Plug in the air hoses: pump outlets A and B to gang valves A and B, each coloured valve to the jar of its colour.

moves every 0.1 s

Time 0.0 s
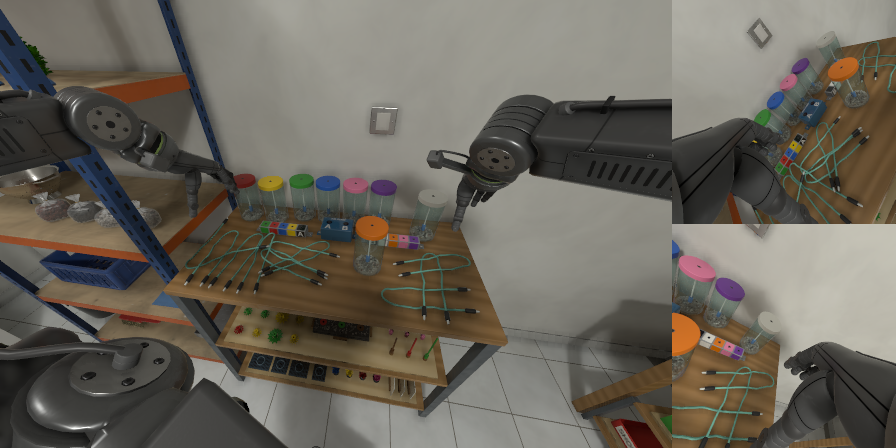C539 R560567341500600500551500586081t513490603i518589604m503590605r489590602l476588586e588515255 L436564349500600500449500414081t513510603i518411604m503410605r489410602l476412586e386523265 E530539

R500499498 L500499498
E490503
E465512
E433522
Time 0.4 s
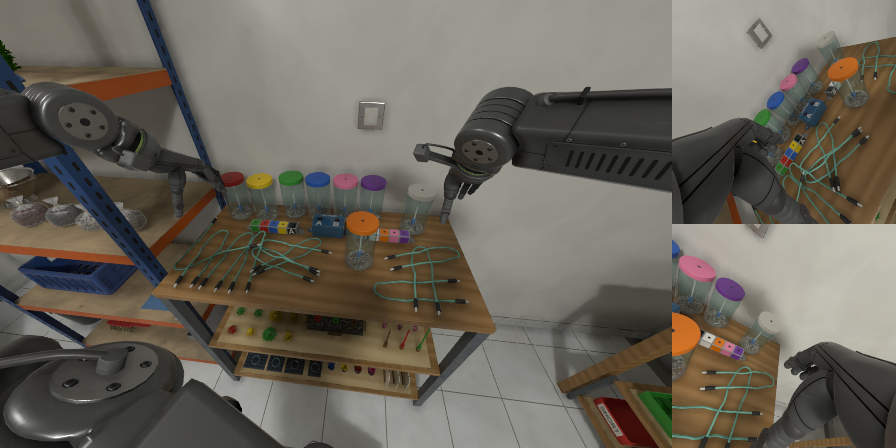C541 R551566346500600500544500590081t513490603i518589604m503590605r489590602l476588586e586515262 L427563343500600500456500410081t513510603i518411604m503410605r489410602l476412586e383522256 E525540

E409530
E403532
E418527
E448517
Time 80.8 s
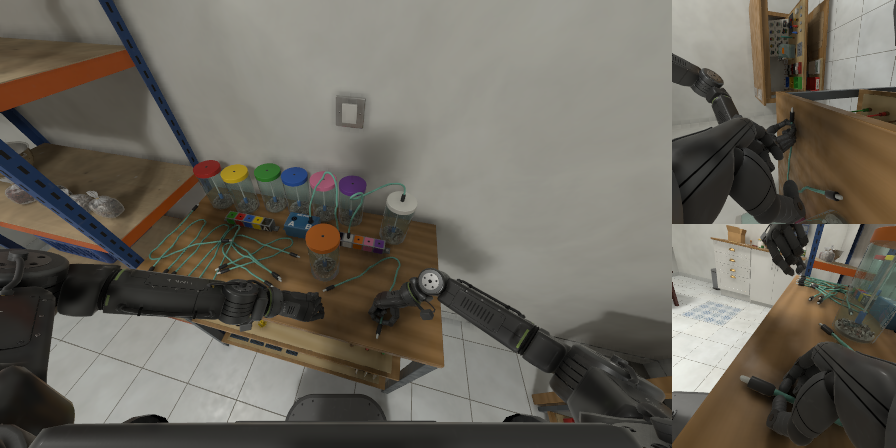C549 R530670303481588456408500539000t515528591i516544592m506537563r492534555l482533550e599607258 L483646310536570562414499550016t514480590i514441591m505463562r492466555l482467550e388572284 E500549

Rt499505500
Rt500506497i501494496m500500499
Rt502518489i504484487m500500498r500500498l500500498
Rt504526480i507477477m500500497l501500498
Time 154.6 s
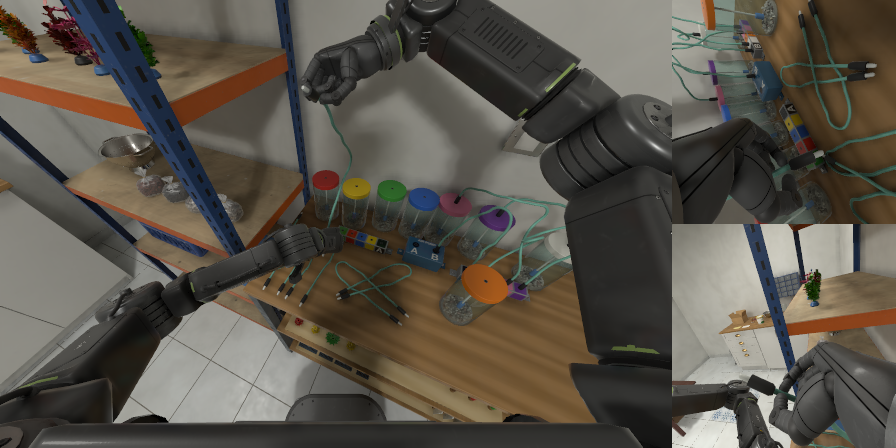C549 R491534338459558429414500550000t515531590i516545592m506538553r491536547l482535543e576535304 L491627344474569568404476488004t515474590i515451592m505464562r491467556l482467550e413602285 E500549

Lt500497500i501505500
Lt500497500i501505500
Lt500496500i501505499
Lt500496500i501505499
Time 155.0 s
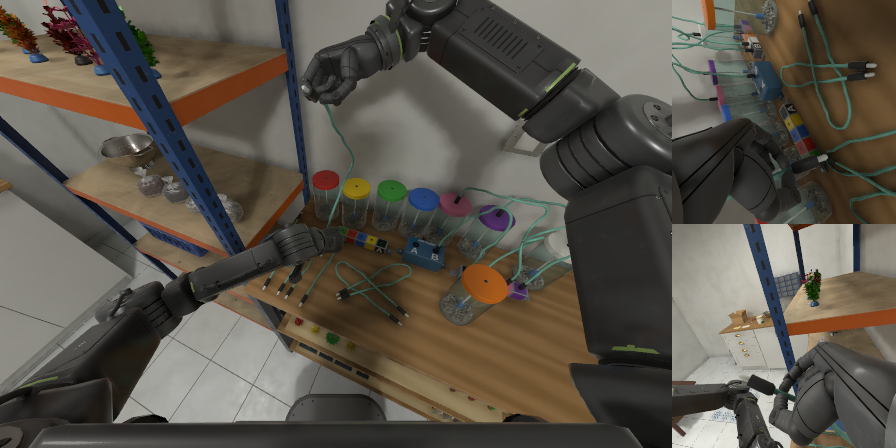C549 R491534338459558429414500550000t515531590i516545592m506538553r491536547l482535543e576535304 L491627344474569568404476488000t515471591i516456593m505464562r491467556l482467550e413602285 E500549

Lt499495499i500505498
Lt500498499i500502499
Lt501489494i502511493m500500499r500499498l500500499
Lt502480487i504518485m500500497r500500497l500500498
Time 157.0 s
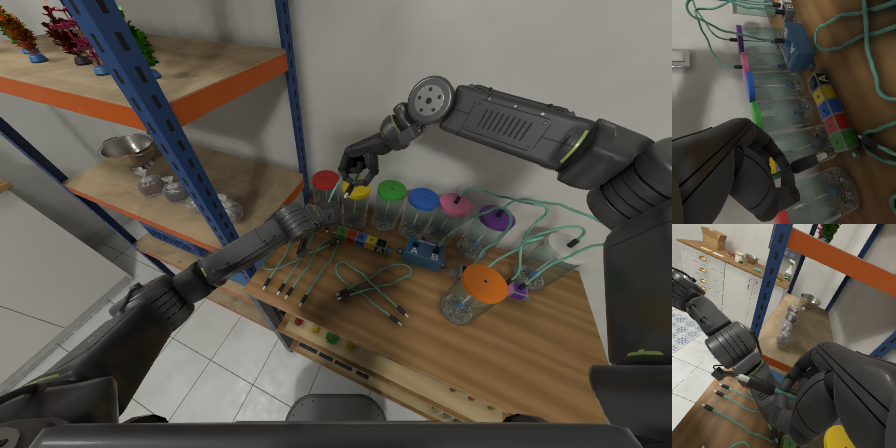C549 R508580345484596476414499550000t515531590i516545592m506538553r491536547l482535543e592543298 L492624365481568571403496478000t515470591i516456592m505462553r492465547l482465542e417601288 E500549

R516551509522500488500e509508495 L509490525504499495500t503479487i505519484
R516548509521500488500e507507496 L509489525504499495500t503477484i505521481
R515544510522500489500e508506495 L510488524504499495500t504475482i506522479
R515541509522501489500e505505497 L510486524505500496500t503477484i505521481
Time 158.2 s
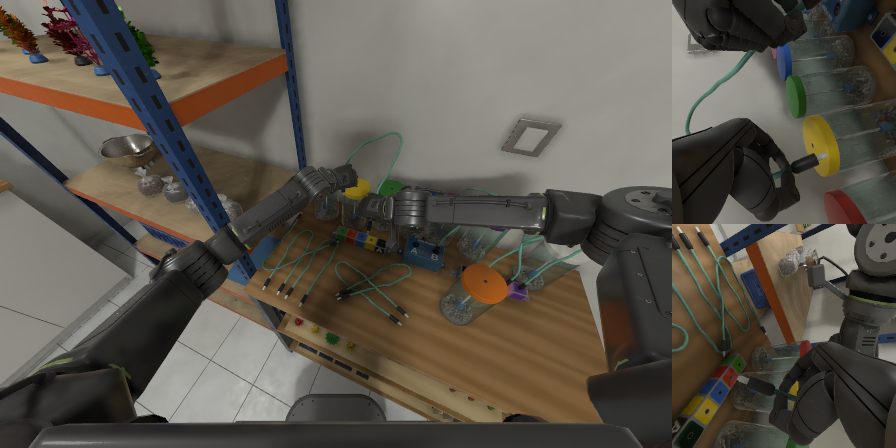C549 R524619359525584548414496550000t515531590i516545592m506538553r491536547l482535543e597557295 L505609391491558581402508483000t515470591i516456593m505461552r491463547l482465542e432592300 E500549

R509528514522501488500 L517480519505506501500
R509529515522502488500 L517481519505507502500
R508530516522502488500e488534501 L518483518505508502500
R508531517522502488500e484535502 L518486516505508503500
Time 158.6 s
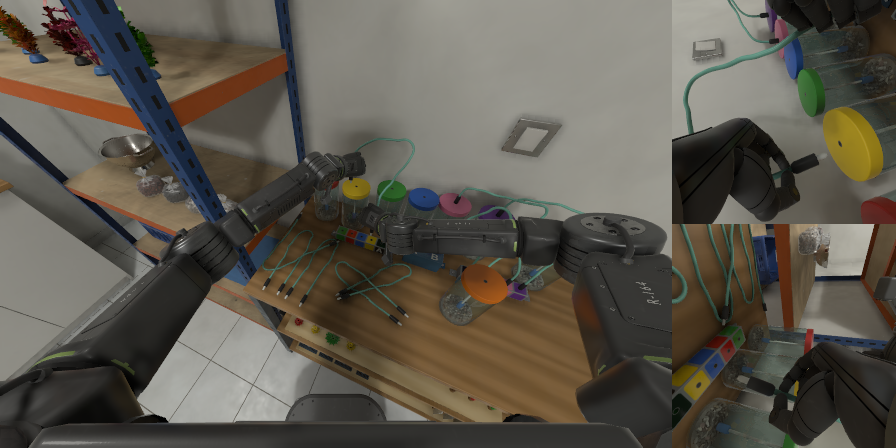C549 R528629365536565566414496551000t515531590i516545592m506538553r491536547l482535543e595568295 L512603398497553585401506492000t515470591i516456593m505462553r491463547l482465542e439584305 E500549

R506530516521501488500e482535501 L516490513505508503500t502484491i504515489
R505528514519501489500e482532500 L514496510504507503500t501485492i503514490
R504522511516501491500 L509501507504506502500t501487493i503513491
R503516508513501493500 L505505503
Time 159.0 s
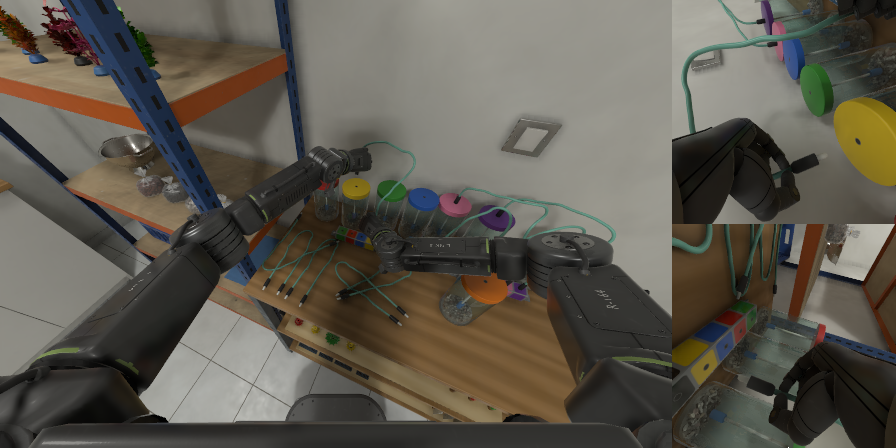C549 R530638371544545577414495551000t515531590i516545592m506538553r491536547l482535543e589579294 L517602402502549587400503501000t515470591i516456593m505462553r491463547l482465542e445578307 E500549

R502510505509501495500 L502506500502502501500
R501505502
R500501500502500498500
hold
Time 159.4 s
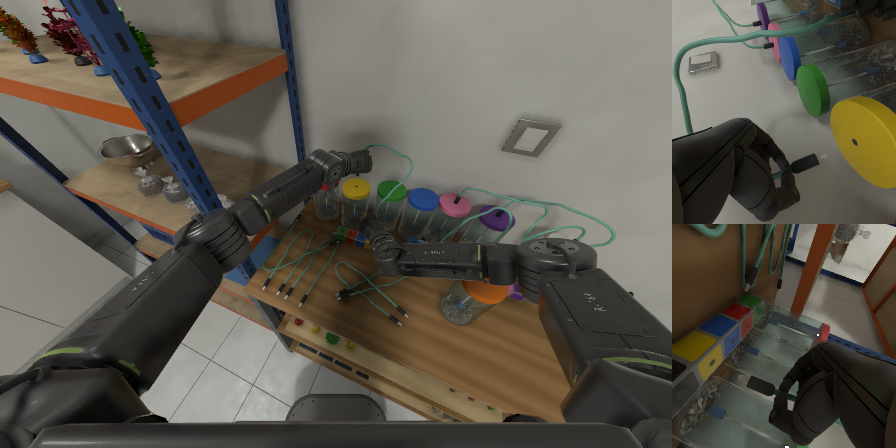C549 R531640372546539580414495552000t515531590i516545592m506538553r491536547l482535543e587583294 L517603402503547588400502502000t515470591i516456593m505462553r491463547l482465542e446578307 E500549

hold
hold
hold
R499499499 L499499497
L499499496
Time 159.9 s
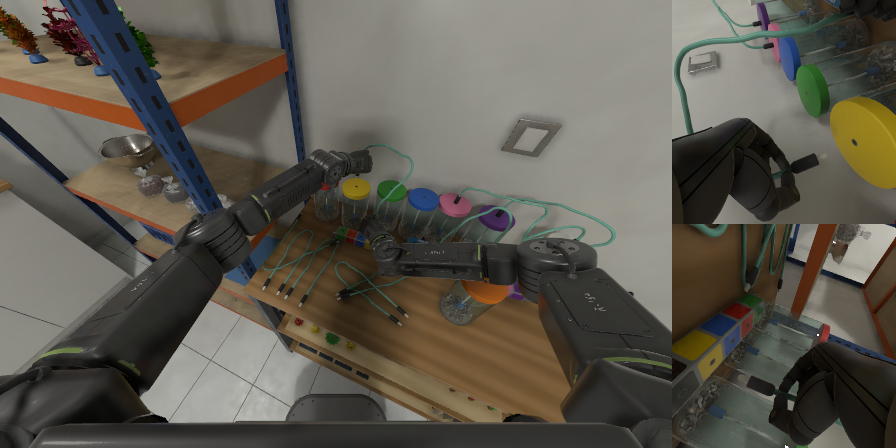C549 R531639372546539580414496552000t515531590i516545592m506538553r491536547l482535543e587583294 L517603402503548588400502502000t515470591i516456593m505462553r491463547l482465542e446578307 E500549

hold
R499498499
hold
hold
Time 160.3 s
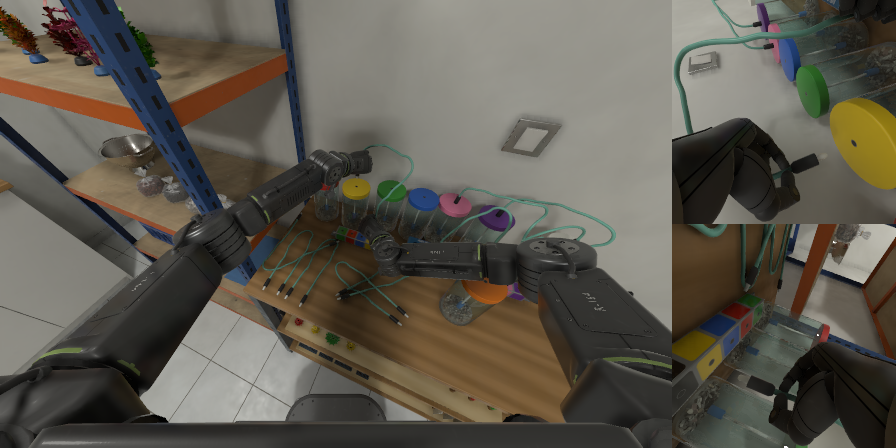C549 R531639372546539580414496552000t515531590i516545592m506538553r491536547l482535543e587583294 L517604402503548588400502502000t515470591i516456593m505462553r491463547l482465542e446578307 E500549

hold
R499504499501500501500 L499501498502500498500
R499508499502500502500 L499505498504500497500
R499514499503500503500 L499512498506500496500
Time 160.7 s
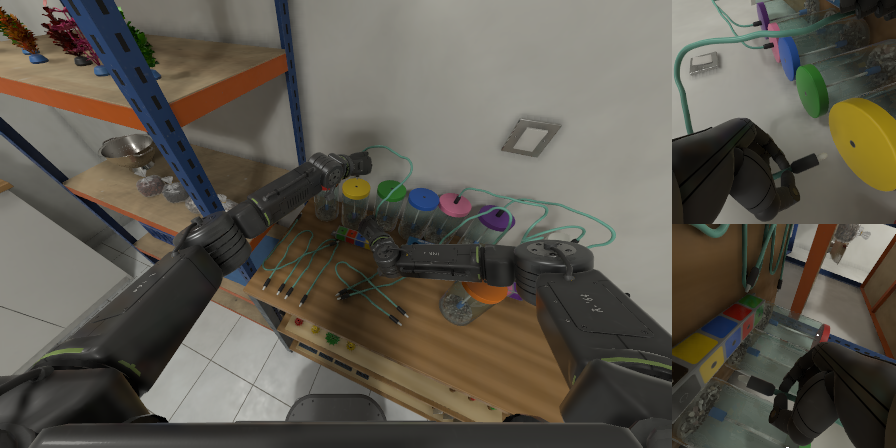C549 R531641372545539580415494552000t515531590i516545592m506538553r491536547l482535543e587584294 L517605402504545589400504502000t515470591i516456593m505462553r491463547l482465542e445580307 E500549

R500518500503500503500 L499517498507500496500
R500517499 L500518497506500496500
R500513499 L499515497
L499509497
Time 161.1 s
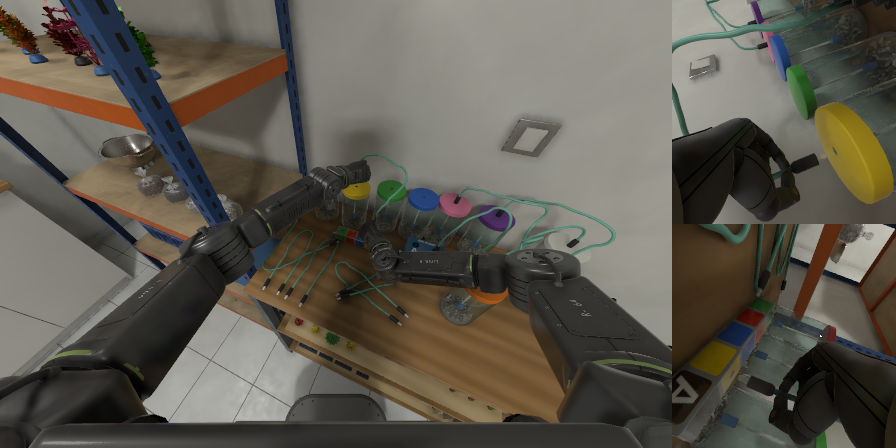C549 R531647372545538581415491551000t515531590i516545592m506538553r491536547l482535543e585588293 L517611402505540592400508502000t515470591i516456593m505462553r491463547l482465542e446584305 E500549

hold
hold
hold
hold
hold
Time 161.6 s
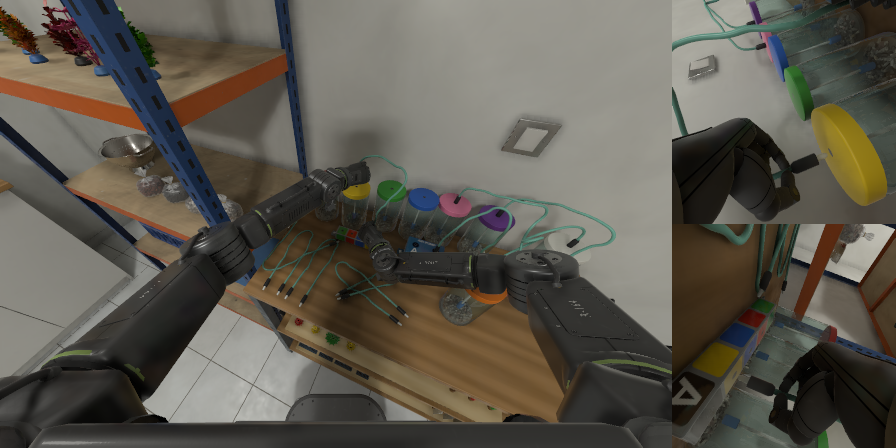C549 R531647372545538581415491551000t515531590i516545592m506538553r491536547l482535543e585588293 L517611402505539592400508502000t515470591i516456593m505462553r491463547l482465542e446584305 E500549

R499500499 L500499497
R499501499 L500500497
R499503499 L500502497
R500505499 L500504497
R500506499 L500505497
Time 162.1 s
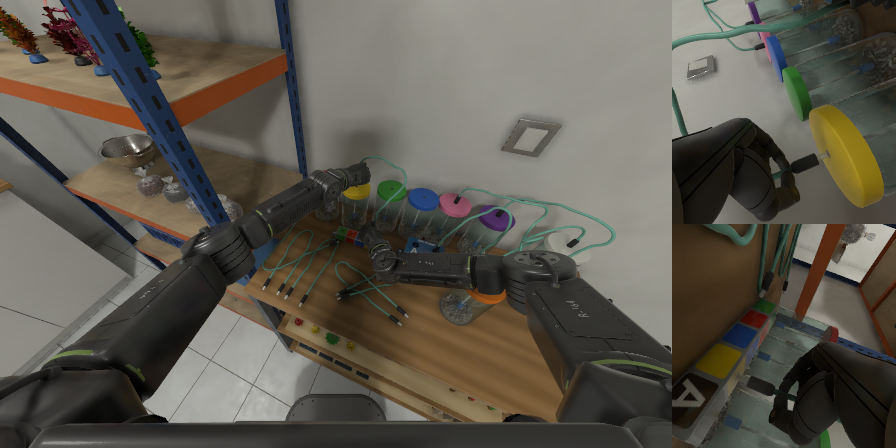C549 R531648373545538581415491551000t515531590i516545592m506538553r491536547l482535543e584589293 L517612403505539592400508502000t515470591i516456593m505462553r491463547l482465542e447584305 E500549

R499506499 L500505497
R499504499 L499505496t501486492i503514490
Lt502483490i504516488
Lt502481488i504518486
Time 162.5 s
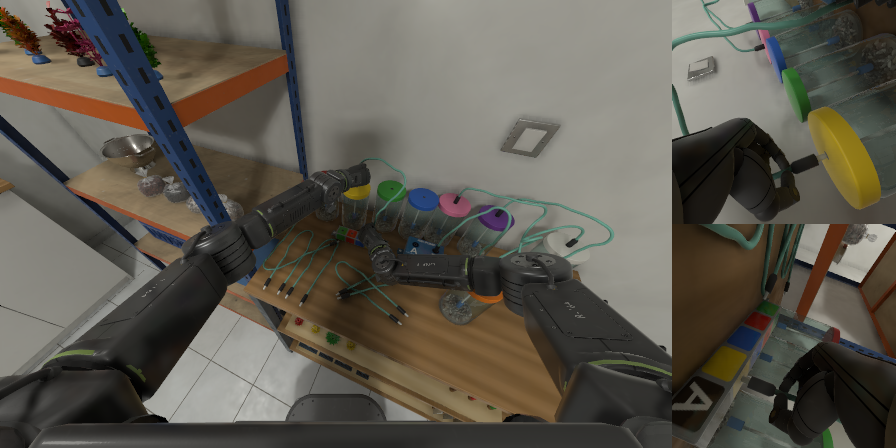C549 R531649373545537581415491551000t515531590i516545592m506538553r491536547l482535543e583590294 L517613403505539592400508502000t515470591i516456593m505462553r491463547l482465542e447584306 E500549

Lt503479486i505520483
Lt503477484i505521481
Lt504475482i506523479
L500504499
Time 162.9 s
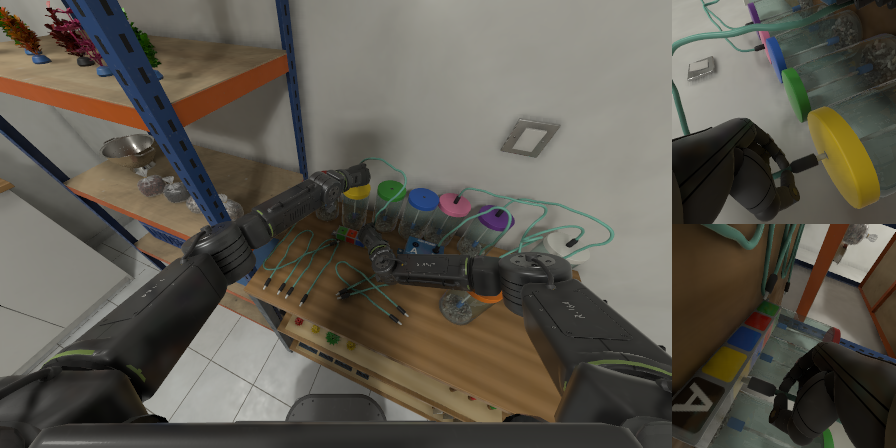C549 R531649373545538581415491551000t515531590i516545592m506538553r491536547l482535543e583590294 L517613403505539592400508502000t515470591i516456592m505462553r491463547l482465542e447584306 E500549

L500502499
L500499499
L500497499
L500495498
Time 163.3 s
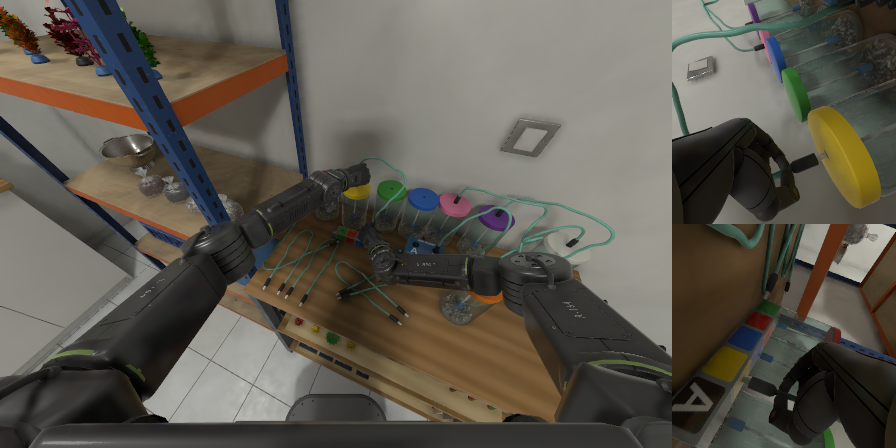C549 R531649373545538581415491551000t515531590i516545592m506538553r491536547l482535543e583590293 L517612403505539592400508502000t515470591i516456593m505462553r491463547l482465542e447584306 E500549

hold
L500495497t503477484i505522481
Lt502481488i504518485m500499499
Lt501486492i503514490
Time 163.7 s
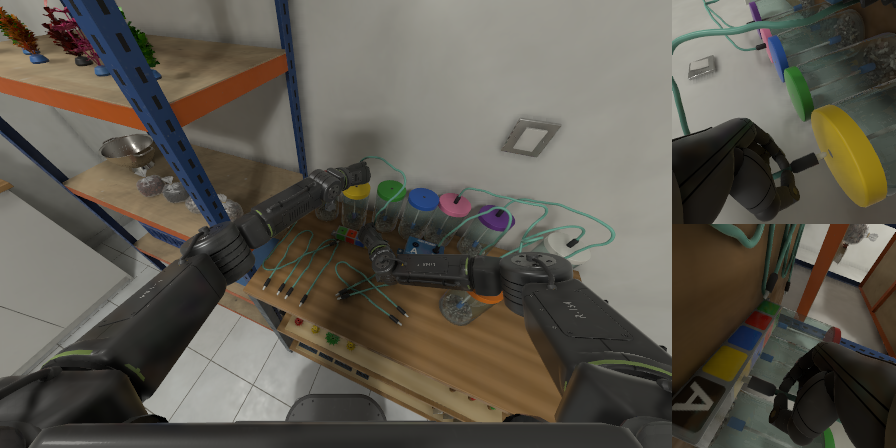C549 R531649373545538581415491551000t515531590i516545592m506538553r491536547l482535543e583590293 L517611403505539592400508502000t515470591i516456593m505462553r491463547l482465542e447584305 E500549

Lt501487493i503513491
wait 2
Lm500501501
hold
L500500498
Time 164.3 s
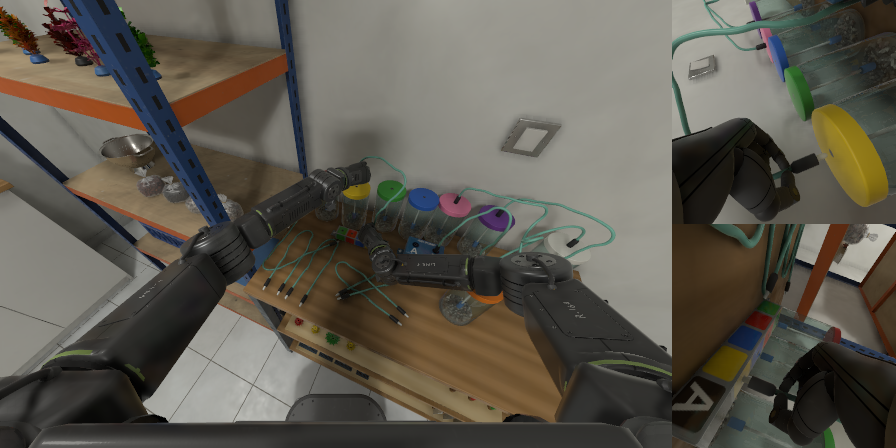C549 R531649373545538581415491551000t515531590i516545592m506538553r491536547l482535543e583590293 L517611403505539592400508502000t515470591i516456593m505462553r491463547l482465542e447584305 E500549

L500501499
L500503499
L500505498
L499506497
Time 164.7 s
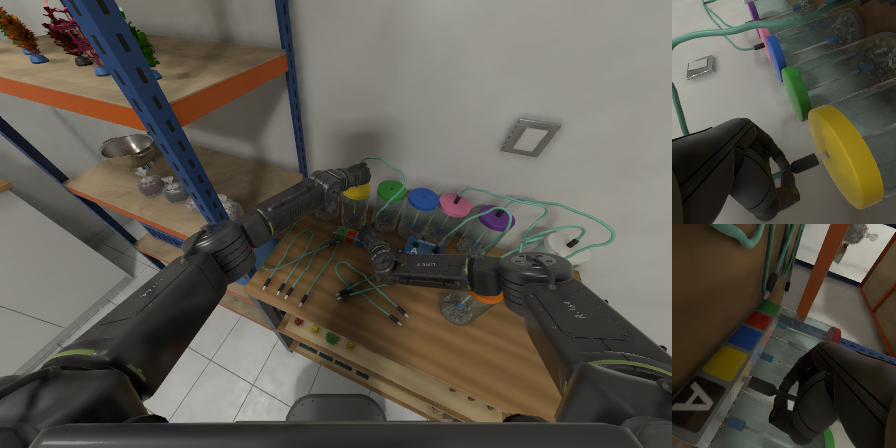C549 R531649373545538581415491551000t515531590i516545592m506538553r491536547l482535543e583590293 L517612403505539592400508502000t515470591i516456593m505462553r491463547l482465542e447583306 E500549

L499505497
L499505497t501486492i503514490
Lt502483490i504516488
Lt502481488i504518486
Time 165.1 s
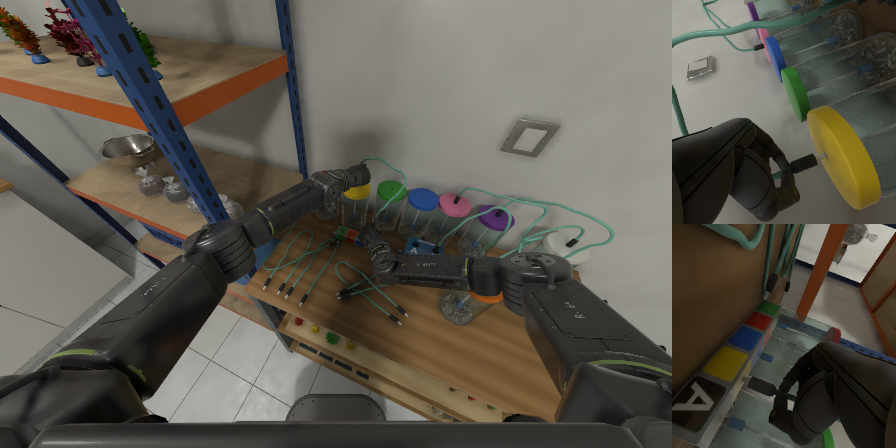C549 R531650373545538581415491551000t515531590i516545592m506538553r491536547l482535543e583590293 L518613403506539592400508502000t515470591i516456593m505462553r491463547l482465542e448583306 E500549

Lt503479486i505520483
Lt503477484i505521481
Lt504475482i506523479
L500503498
L500500498
L500498498
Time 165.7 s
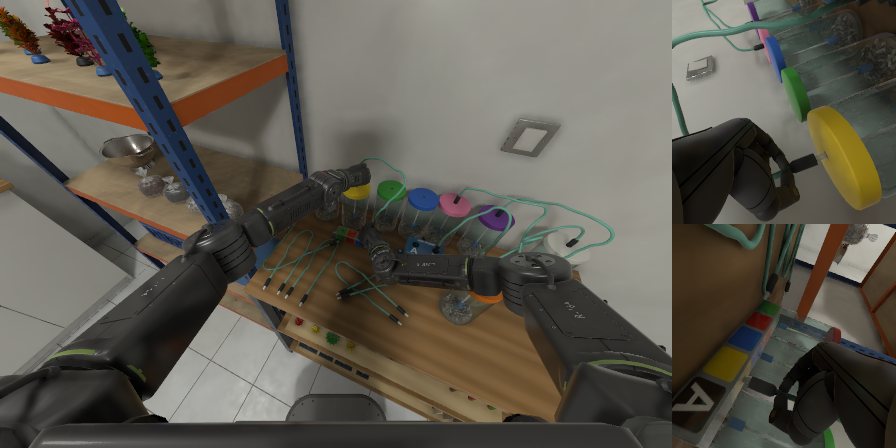C549 R531650373545538581415491551000t515531590i516545592m506538553r491536547l482535543e583590293 L518613403505539592400508502000t515470591i516456593m505462553r491463547l482465542e448583306 E500549

L499496498
L499495498
Lt503478484i505521481
Lt502482489i504518486m500499499
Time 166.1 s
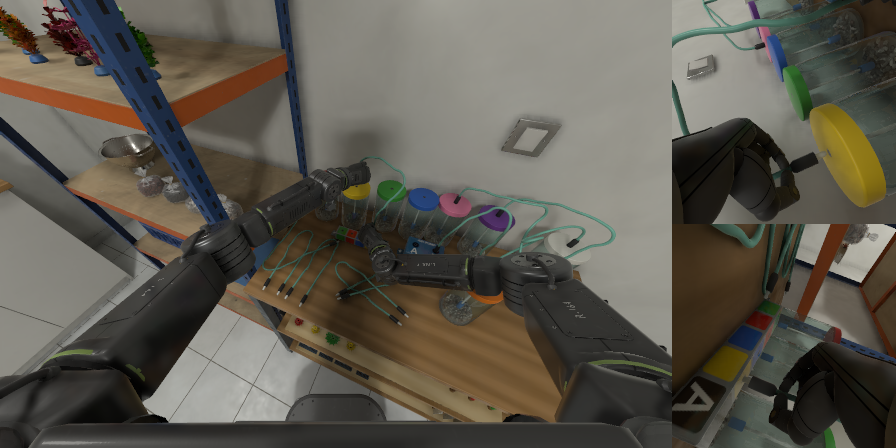C549 R531649373545538581415491551000t515531590i516545592m506538553r491536547l482535543e583590293 L517612403505539592400508502000t515470591i516456593m505462553r491463547l482465542e447583306 E500549

Lt501486492i503514490
Lt501487493i503513491
hold
hold
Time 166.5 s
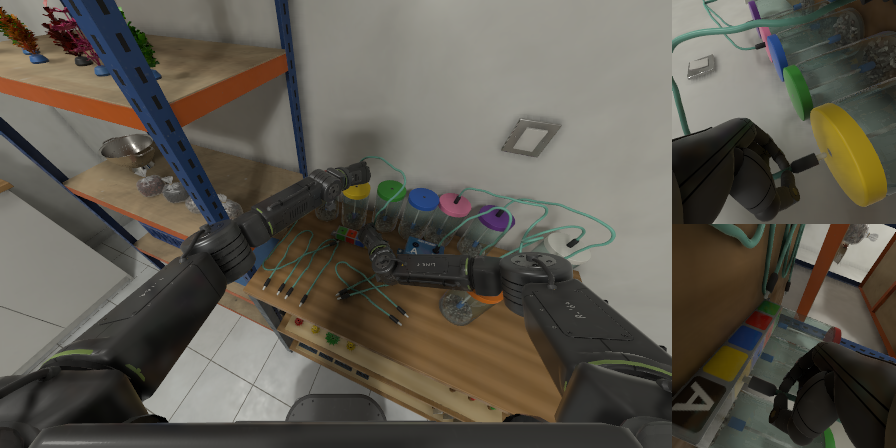C549 R531649373545538581415491551000t515531590i516545592m506538553r491536547l482535543e583590293 L517612403505539592400508502000t515470591i516456593m505461552r491463547l482465542e447583306 E500549

Lm500501501
L499499495
L498499493
L498501494
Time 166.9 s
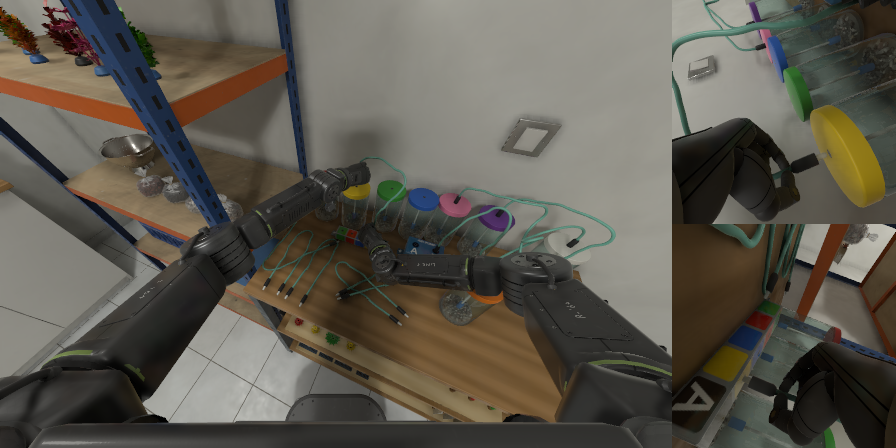C549 R531649373545538581415491551000t515531590i516545592m506538553r491536547l482535543e583590293 L517612402505539592400508502000t515470591i516456593m506462553r491463547l482465542e446584305 E500549

L498503495
L498506497
L499506497
hold
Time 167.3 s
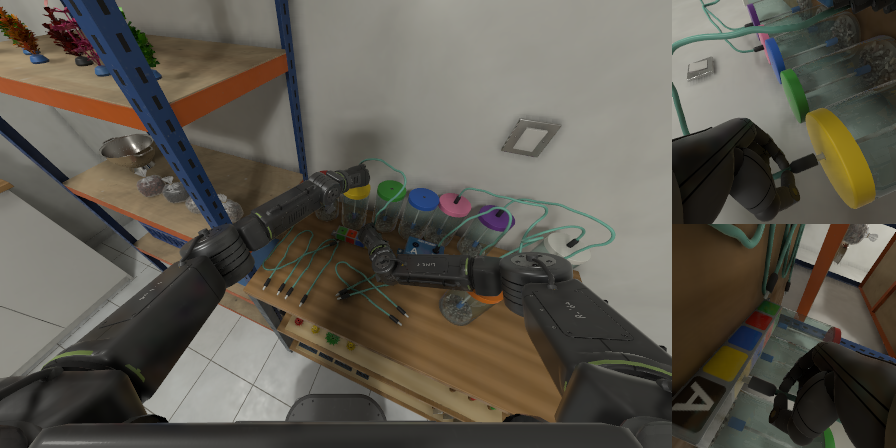C549 R531649373545538581415491551000t515531590i516545592m506538553r491536547l482535543e583590293 L517613402505539592400508502000t515470591i516456593m506462553r491463547l482465542e446585305 E500549

Lt501486492i503514490
Lt502483490i504516488
Lt502481488i504518485
Lt503479486i505520483
Lt503477484i505521481
L499502499t504475482i506523479
R500501499
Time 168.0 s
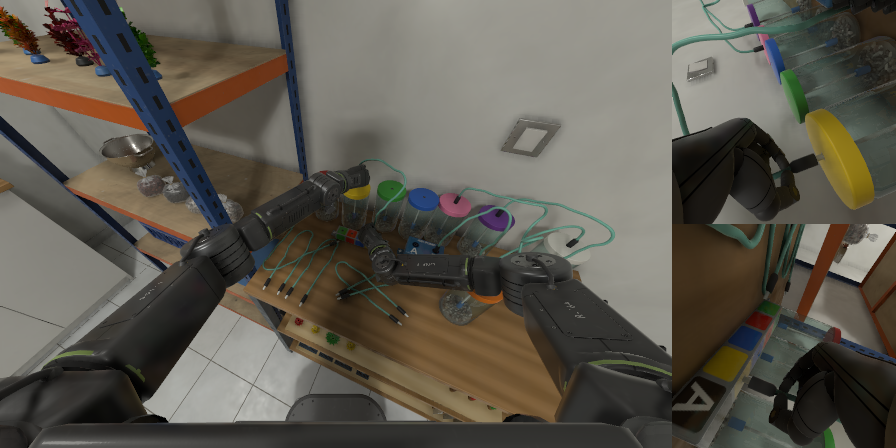C549 R531650373545538581415491551000t515531590i516545592m506538553r491536547l482535543e583590293 L517613402505539592400508502000t515470591i516456593m506462553r491463547l482465542e446585305 E500549

R501506500e496501502 L500507500
R502516501e492506501 L502517499500501500500
R501519501 L500520500e508481508
R501517500 L497517501e507484506
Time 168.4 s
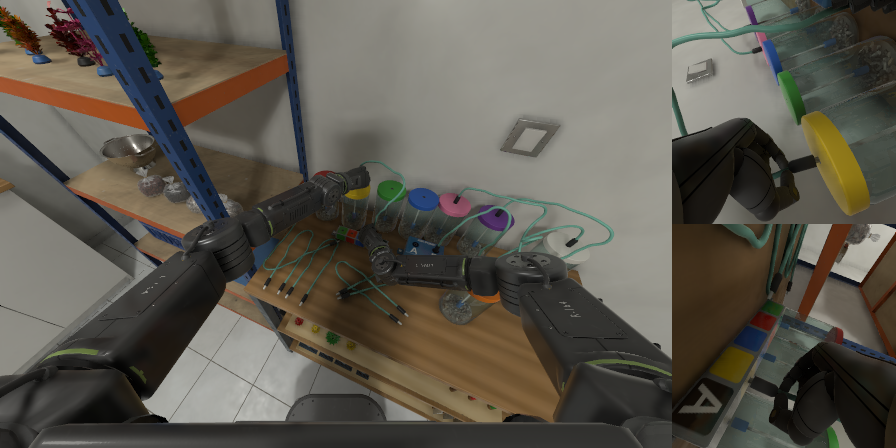C549 R532652374545537581415490551000t515531590i516545592m506538553r491536547l482535543e582591295 L518615404507538592400509503000t515470591i516456593m506462553r491463547l482465542e448581308 E500549

R501508501t505527477 L500512500t504476482e503503499
R500499501 L501504499i506524478e497520492
R500495501 L501500499
R500494500 L499499500
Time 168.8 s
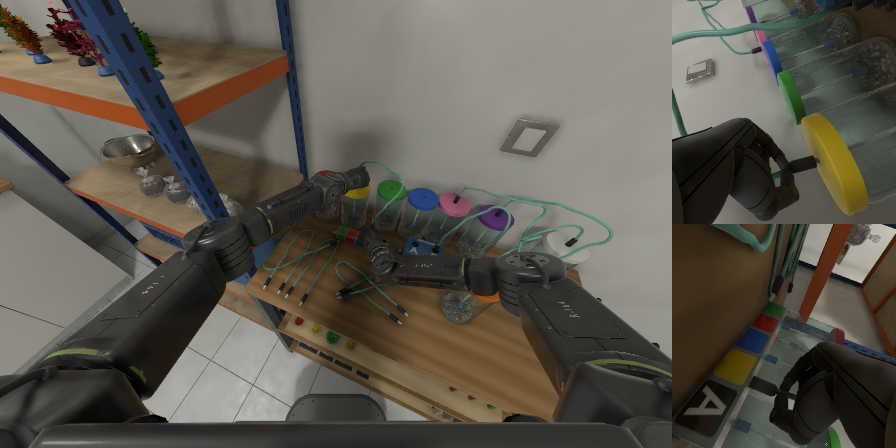C549 R531651374545538581415491551000t515532590i516545591m506538553r491536547l482535543e582591294 L517615403506539592400508503000t515469591i516455593m506462553r491463547l482465542e448583307 E500549

L499500499500499500500
R500497499 L500500497500499500500t504476482
L500501496
hold
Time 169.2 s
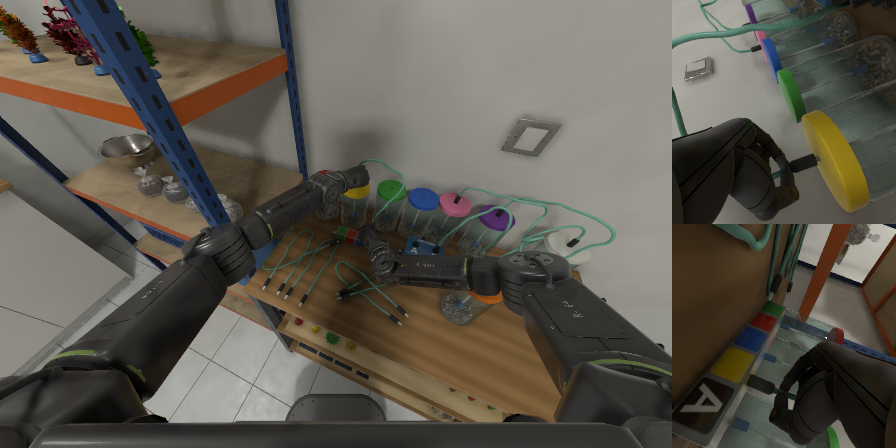C549 R531651373545538581415491551000t515532590i516546591m506538553r491536547l482535543e583590293 L517614403506539592400508503000t515469591i516455593m506462553r491463547l482465542e447585305 E500549

hold
L499499497
L499500497
L499509498
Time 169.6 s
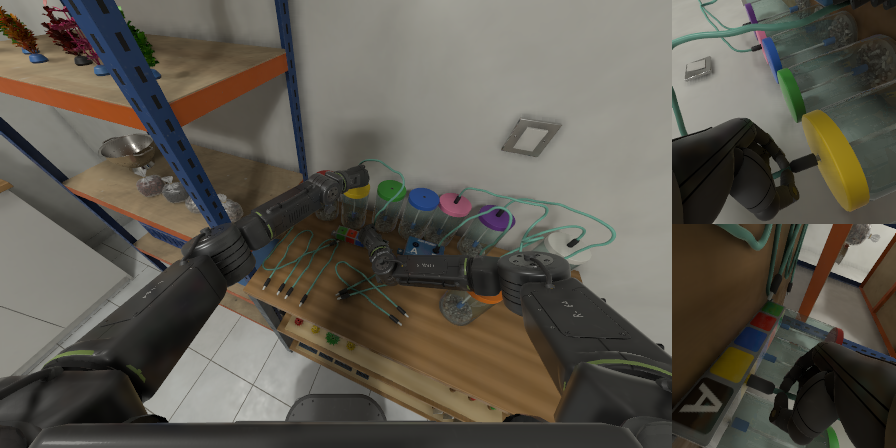C549 R531651373545538581415491551000t515532590i516545591m506538553r491536547l482535543e583590293 L517614403506539592400508503000t515469591i516455593m506462553r491463547l482465542e447585305 E500549

L498518499e510499500
L498520499e511503498
L498516498
L500506496
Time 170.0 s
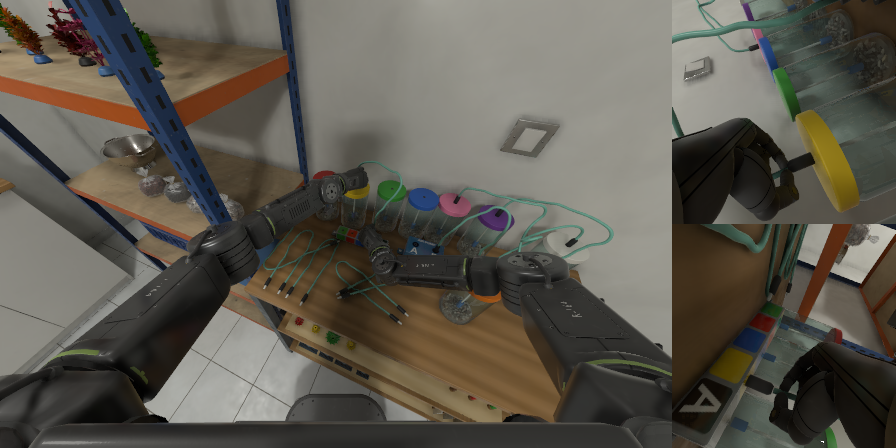C549 R532651374545537581415491551000t515532590i516545592m506538553r491536547l482535543e583590294 L516616405506538592400509502000t515469591i516455593m506462553r491463547l482465542e450584307 E500549

L502497495
L502495494
hold
L501497495
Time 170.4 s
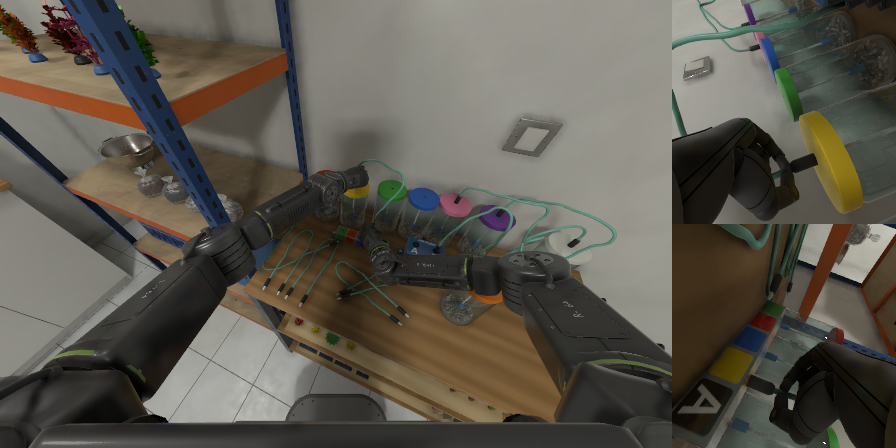C549 R531651373545538581415491551000t515532590i516546592m506538553r491536547l482535543e583590293 L516615403505540592400508502000t515469591i516455593m506462553r491463547l482465542e447584305 E500549

hold
hold
hold
hold
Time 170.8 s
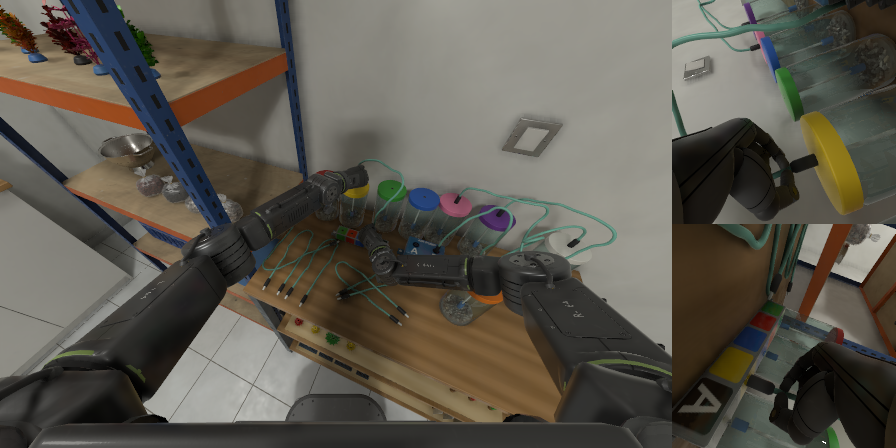C549 R531651372545538581415491551000t515532590i516546592m506538553r491536547l482535543e583590292 L516615403505539592400508502000t515469591i516455593m506462553r491463547l482465542e447585304 E500549

hold
hold
hold
hold
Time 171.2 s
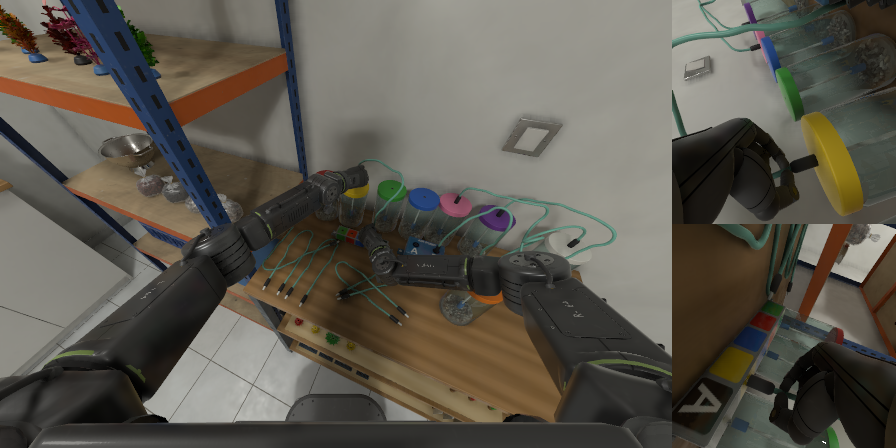C549 R531651373545538581415491551000t515532590i516546592m506538553r491536547l482535543e583590293 L516615403505539592400508502000t515469591i516455593m506462553r491463547l482465542e447585305 E500549

hold
hold
hold
hold
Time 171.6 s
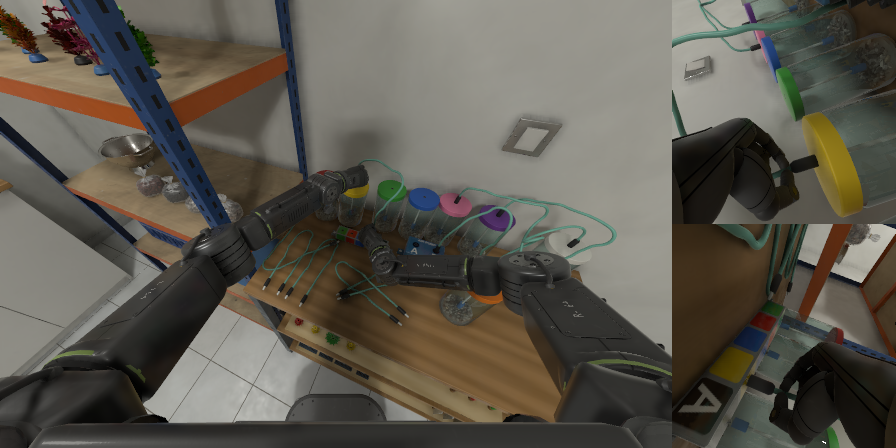C549 R531651373545538581415491551000t515532590i516546592m506538553r491536547l482535543e583590293 L516614403505539592400508502000t515469591i516455593m506462553r491463547l482465542e447585305 E500549

hold
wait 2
R500499499 L501500496
R500500499t503520484i505479482m500500502r500500501l500500501 Lt502482488i504517485m500500502r500500501l500500501
Rt500506496i501495495m500499506r501498503l500499503 Lt501496496i501502495m500501506r500502505l501502504
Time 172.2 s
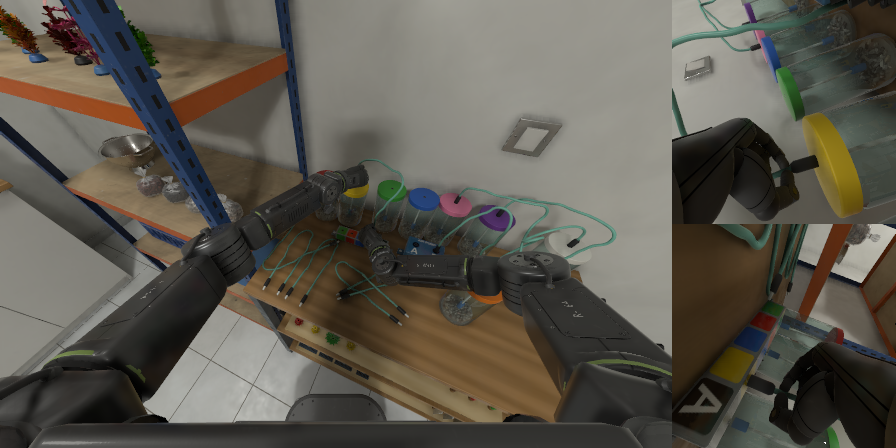C549 R531651373545538581415491551000t515531590i516545592m506538554r491535548l482535543e583590293 L516614403505539592400508502000t515470591i516455593m506463554r491464547l481465543e447585305 E500549

Rt499491501i498511500r501498505l501497505 Lt499508500i498488498m500501507r501503506l500501505
R500500498t499487502i498515500r500499506l500499504 Lt499512501i498485499m500500504r500501504l501502506
R499500497t499485502i498515500m500500502l500500502 L502499494t500513502i498486501m500500504r500500502l500501505
R497499494t499493500i499506500m500500504r500501503l500500501 L501498490t500506500i499495501m500500503r500500502
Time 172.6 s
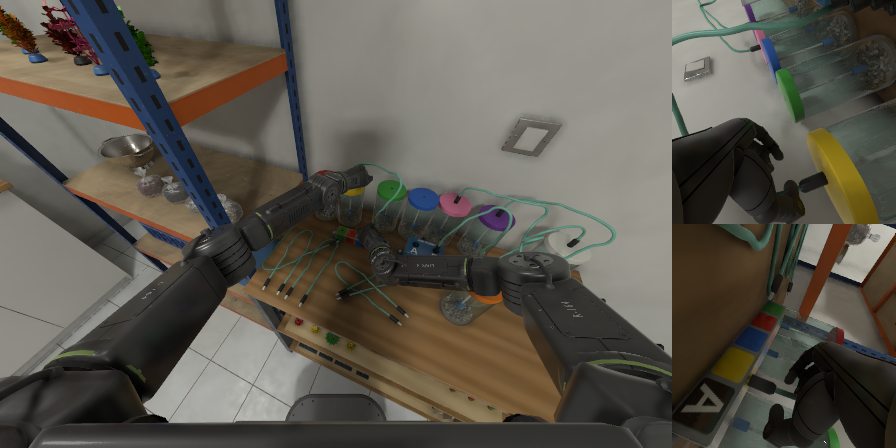C549 R531651372545538581415491551017t514518592i514560591m506537559r492534554l482534548e583590293 L516615402506539592400508503017t514482592i514440591m506464561r492466553l482467550e447585305 E500549

R493499489t500499499r500500502l500500501 L500498485t500501499l500500501
R489498481t500502499i500499500l500500501 L499497477t500498499i500501500r500500502
R484498473i500499500l501499502 L497497468
R481498464499496498500e503502497 L492497459499499499500r500500501
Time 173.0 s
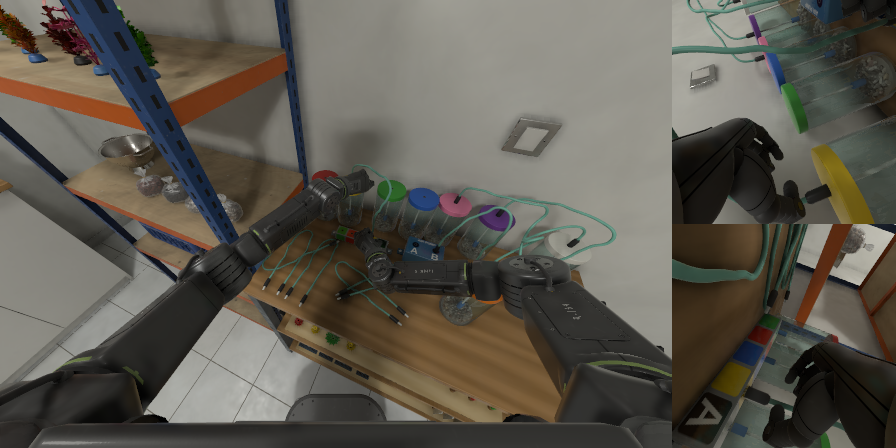C549 R527651366544538581415491551016t514519591i514560591m506537562r492534556l482533549e583591292 L517614394506540592400508503016t514480591i514441592m506464562r492466555l482467550e443594300 E500549

R479499456498491496500l500500501e507499497 L487498452498498497500
R480500450496485494500e513495495 L480500445497496495500
R482501446495481493500e517492494 L476502441496494493500
R486501445494478493500e519489494 L472504439494492491500
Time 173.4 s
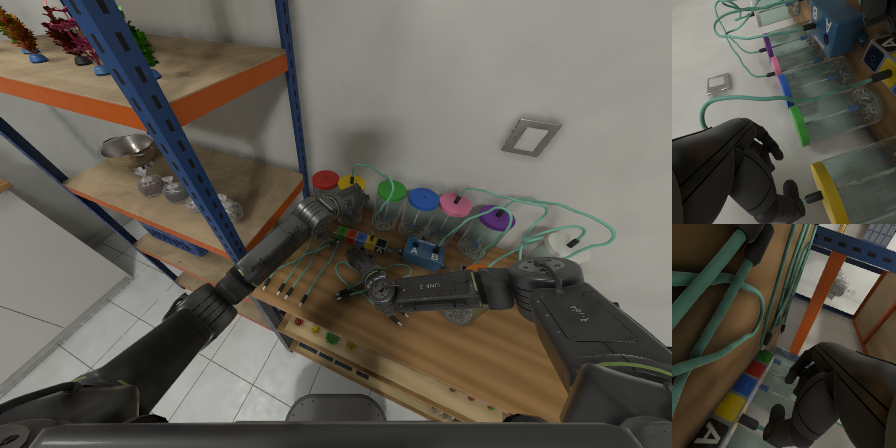C549 R520651349532539586407499536016t514520590i514559591m506537562r492534556l482533550e587590290 L510615376504543590401514497015t514480590i514441592m506463562r492466555l482467550e435609287 E500549

R489501446494478493500 L470506440492490489500
R492500448494477492500 L468509445490488487500
R493499448494477492500 L467512451489487486500
R494498448494477492500e517484496 L469514460489486485500
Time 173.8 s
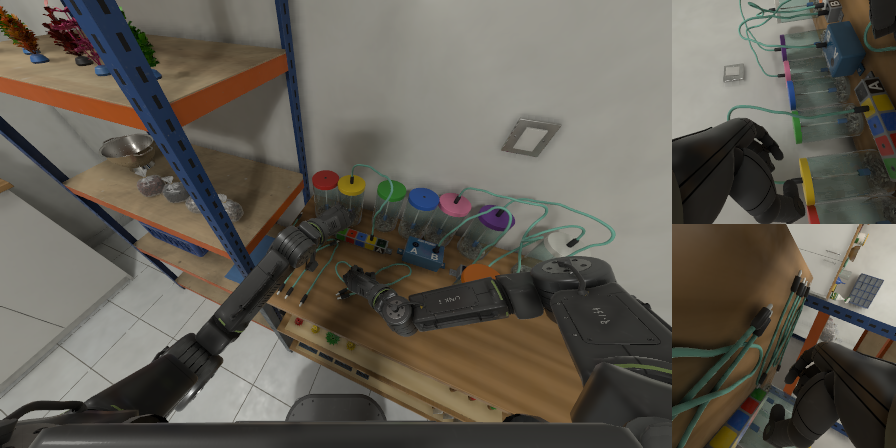C549 R516651332513543589401509509016t514520590i514559591m506537562r492534556l482533550e594586288 L499618358499553585406528482015t514480590i514441592m506463562r492466555l482467550e429621268 E500549

R496497448494478492500 L471515468488486484500
R497495447494478492500e518487491 L474516476488486484500
R498494446494478492500e521491485 L476516482488486484500
R498492444494477492500e521492483 L478516487488486485500e509508471
